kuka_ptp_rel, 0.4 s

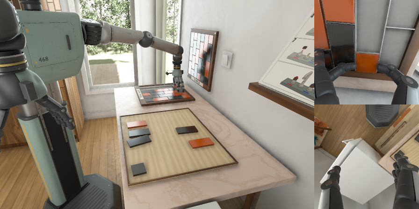R joints -36 134 43 116 -71 30 61, 469 -290 290, 0 0 -100, 0 100 0, 126, tips 0 -75 145, 23 74 147, 0 74 147, -23 74 147. L joints 73 72 -128 24 -54 46 14, 299 834 19, 3 -3 -100, -70 71 -4, 44, tips 0 32 129, 23 -98 133, 0 -30 130, -23 -98 133. Torso joints 792. Base. Camera 860 -426 520, -46 77 -44, 86 51 0

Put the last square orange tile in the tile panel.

R: PTP_REL {A1 0.07, A2 -0.21, A3 -0.11, A4 0.06, A5 -0.02, A6 -0.08, A7 -0.14}
L: PTP_REL {A1 5.55, A2 1.89, A3 0.69, A4 2.04, A5 -5.88, A6 -4.27, A7 -4.61}
L: GRIP(53.0)
L: SET_thumb({thumb_x 0.0, thumb_y 1.5, thumb_z -0.3})
L: SET_index({index_x 0.0, index_y 0.9, index_z 0.9})
L: SET_middle({middle_x 0.0, middle_y -1.4, middle_z 0.3})
L: SET_ring({ring_x 0.0, ring_y -1.0, ring_z -0.1})
